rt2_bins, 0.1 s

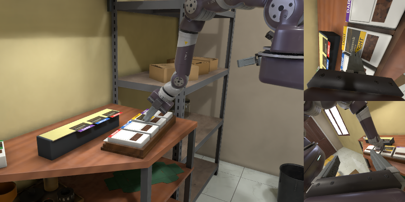R 280 -20 328, 22 96 -14, 95 -25 -21, 94. L 570 234 75, 52 29 -80, -69 -41 -60, 0. Camera -241 851 439, 75 -60 -28, -61 -79 3

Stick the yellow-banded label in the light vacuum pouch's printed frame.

0 128 128 128 128 128 128 0 128 128 128 128 128 128 254
